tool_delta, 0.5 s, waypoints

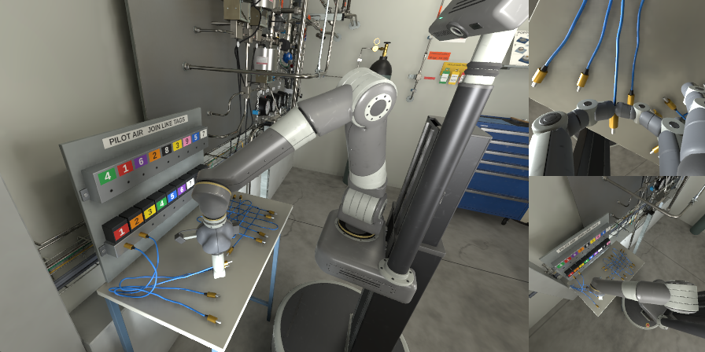R -109 563 517, -2 100 9, -30 -9 95, 0, tips 0 -15 158, 30 102 173, 0 7 160, -30 104 172. Camera 1353, 3 45 89, 100 -6 0

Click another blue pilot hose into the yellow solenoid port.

R488508467471497453501t500509495i500492503m500485490r500491504
